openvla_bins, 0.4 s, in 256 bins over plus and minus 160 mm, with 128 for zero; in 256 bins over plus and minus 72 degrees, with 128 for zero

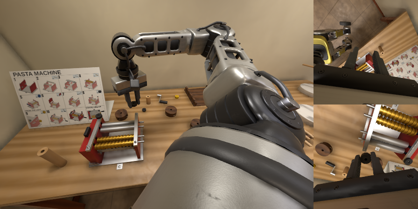R -95 -6 431, -1 74 67, -80 39 -45, 26. L -384 84 -4, 0 74 67, -67 -50 55, 37. Base. Head -52 42. Camera 1327, 0 -74 -67

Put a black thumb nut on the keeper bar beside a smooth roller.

129 133 134 128 128 128 0 128 128 128 128 128 128 85 128 128 128 128 128
